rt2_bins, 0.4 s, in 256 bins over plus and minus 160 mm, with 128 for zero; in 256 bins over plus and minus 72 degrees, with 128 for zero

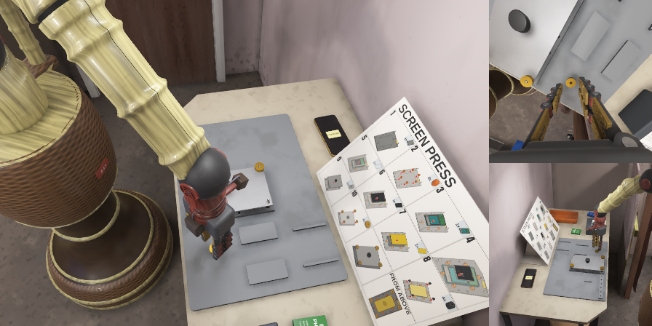R 593 -172 63, -1 0 -100, 87 -49 -1, 36. Base. Camera 716 -440 779, -12 56 -82, 97 24 2

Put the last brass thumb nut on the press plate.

0 128 128 125 129 128 139 185 128 128 128
